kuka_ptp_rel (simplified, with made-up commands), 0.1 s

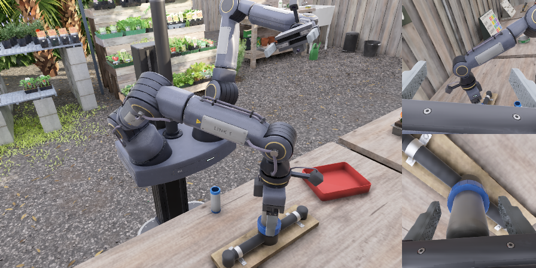R joints -12 59 19 56 -36 78 168, 597 -33 91, -1 0 -100, 72 -70 0, 76. L joints 2 -11 -14 105 66 74 59, 403 187 448, 48 -88 -7, -82 -42 -38, 110. Torso joints 500. Base. Camera 939 -419 622, -75 44 -49, 53 85 -5

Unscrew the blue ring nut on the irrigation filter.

R: PTP_REL {A1 0.11, A2 0.19, A3 -0.11, A4 0.20, A5 -0.04, A6 -0.41, A7 0.02}
